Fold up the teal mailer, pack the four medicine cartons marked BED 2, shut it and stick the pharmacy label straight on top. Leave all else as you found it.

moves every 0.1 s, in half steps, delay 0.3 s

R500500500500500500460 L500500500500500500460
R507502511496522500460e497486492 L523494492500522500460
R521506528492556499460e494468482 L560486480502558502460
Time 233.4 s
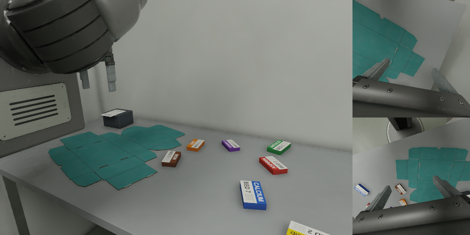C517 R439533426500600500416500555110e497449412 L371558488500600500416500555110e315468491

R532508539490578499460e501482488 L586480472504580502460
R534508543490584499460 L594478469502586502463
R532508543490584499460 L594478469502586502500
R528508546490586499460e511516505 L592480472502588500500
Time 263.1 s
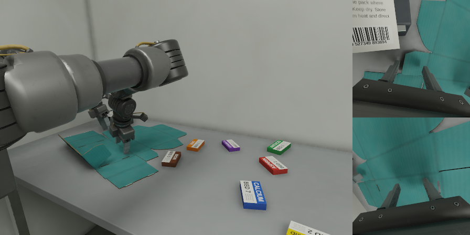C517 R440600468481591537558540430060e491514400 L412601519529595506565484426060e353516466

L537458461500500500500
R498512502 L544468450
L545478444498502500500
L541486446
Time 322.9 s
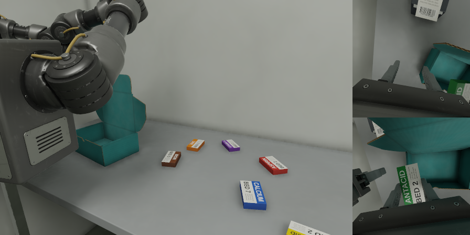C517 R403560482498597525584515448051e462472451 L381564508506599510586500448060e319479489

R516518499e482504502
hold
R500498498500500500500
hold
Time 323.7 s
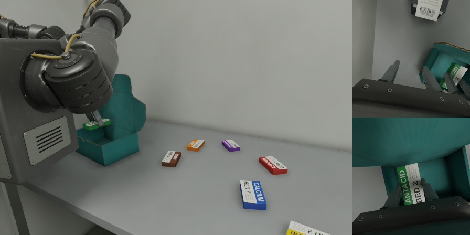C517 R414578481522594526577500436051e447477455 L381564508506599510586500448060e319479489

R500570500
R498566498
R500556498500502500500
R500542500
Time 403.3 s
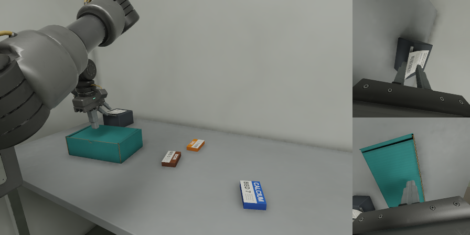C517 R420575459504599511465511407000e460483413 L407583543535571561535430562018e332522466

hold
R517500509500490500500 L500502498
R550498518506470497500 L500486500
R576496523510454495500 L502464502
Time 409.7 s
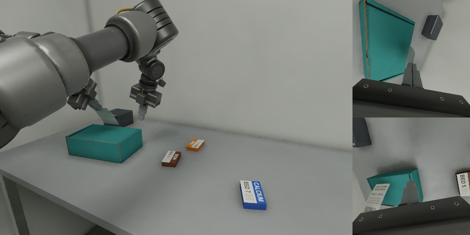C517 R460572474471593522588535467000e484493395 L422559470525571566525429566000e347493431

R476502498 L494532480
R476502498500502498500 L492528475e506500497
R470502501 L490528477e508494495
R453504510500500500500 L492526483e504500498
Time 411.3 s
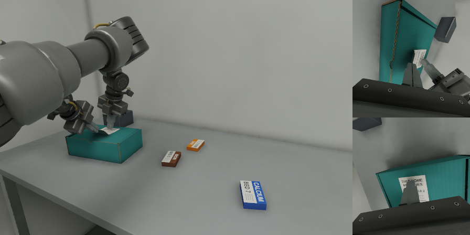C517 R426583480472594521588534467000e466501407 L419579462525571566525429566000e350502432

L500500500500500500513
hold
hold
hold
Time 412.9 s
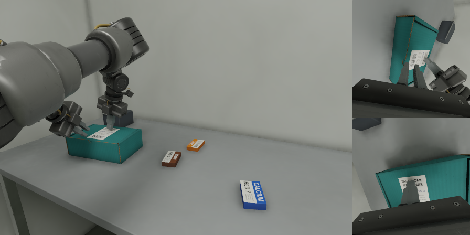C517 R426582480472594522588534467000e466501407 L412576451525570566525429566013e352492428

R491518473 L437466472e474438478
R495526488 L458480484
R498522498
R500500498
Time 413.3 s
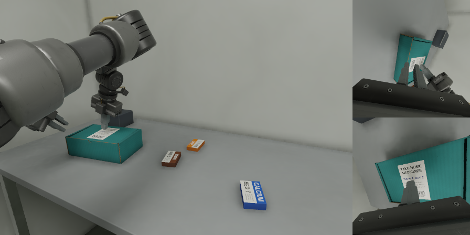C517 R423580472472593522588534467000e471498404 L397567444526570567525429565013e347476423

R499472494 L502500500
R489472471
R479488450e523482484
R482508457e515494491
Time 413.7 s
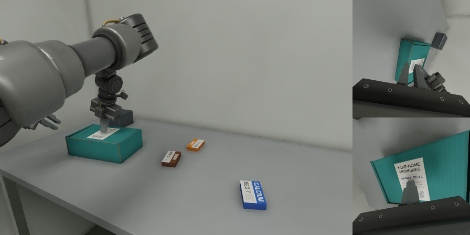C517 R422582471472594522588534467000e472499404 L393566443525571566525429566013e344472422

R490520475
R495528488
R500522496
R500486498
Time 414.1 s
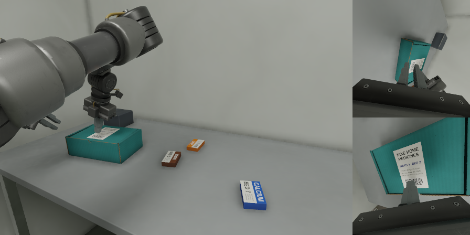C517 R419580463472593522588534467000e476496402 L393566442525570566525429566013e344472422

R500454500
R500462500
R500486500
hold
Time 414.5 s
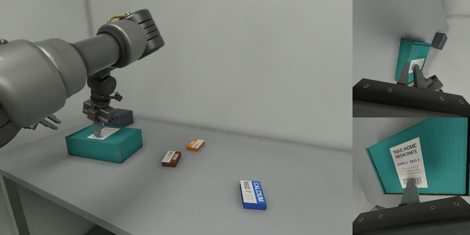C517 R419581462472593522588534467000e476497402 L393566443525571566525429566013e344472422

hold
hold
hold
L498500500
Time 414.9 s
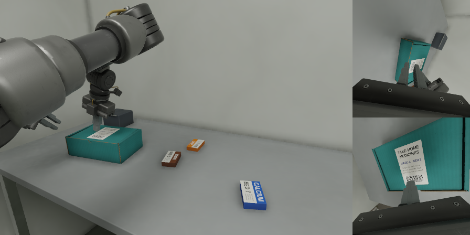C517 R419578462472594522588534467000e476494401 L393566443525571566525429566013e344472422

hold
hold
hold
R516480478500500500540 L492494497500500500540
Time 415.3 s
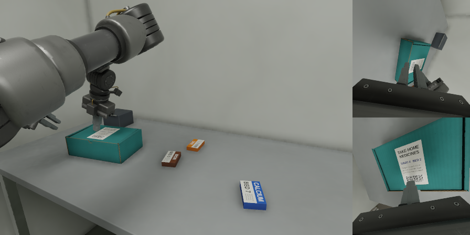C517 R419578462472594522588534467000e476494401 L393566443525571566525429566013e344472422

R532460459500500500540 L484488495500500500540
R540452450500500500540 L481482492500500500540e487476489
R540452450500500500540 L481482492500500500540e490470483
R540454452500500500540 L481484494500500500540e492470483
R536458457500500500540 L482486496500500500533e493474485
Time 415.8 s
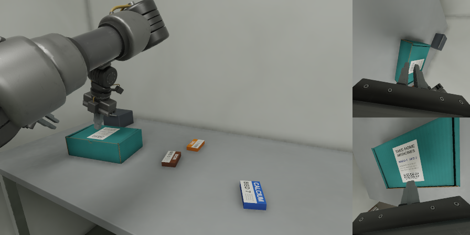C517 R421575459472594522588534467000e481491397 L392565443525571566525429566013e343470422

R522474472498500500536 Le495484488
hold
L498500502
hold
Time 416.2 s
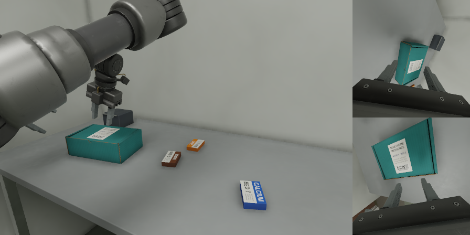C517 R431564448472593522588534467058e491485387 L387561441525570566525429566076e341464418

hold
hold
hold
hold
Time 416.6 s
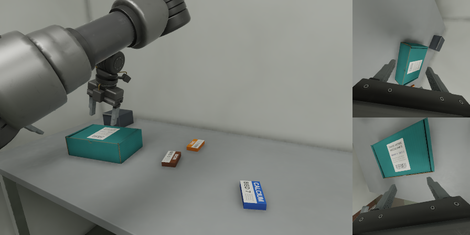C517 R432563446472594522588534466080e492485386 L387561441525571566525429566080e340463418

L500500500
hold
hold
hold
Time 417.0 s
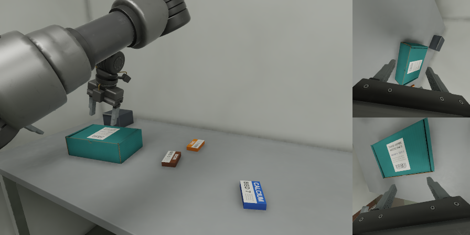C517 R432563446472594522588534466080e492485386 L387561441525570566525429566080e340463418

hold
hold
hold
hold
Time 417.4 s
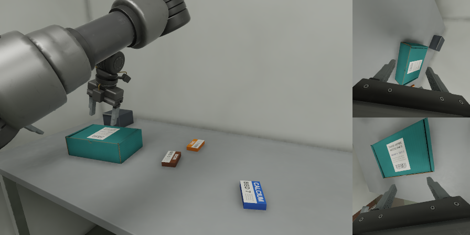C517 R432563446472594522588534466080e492485386 L387561441525570566525429566080e340463418

hold
hold
hold
hold
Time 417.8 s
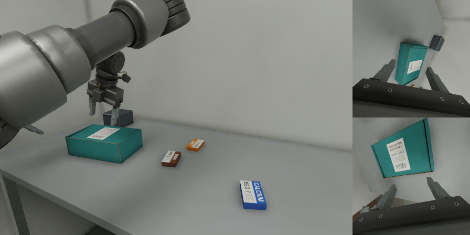C517 R432563446472594522588534466080e492485386 L387561441525570566525429566080e340463418

done
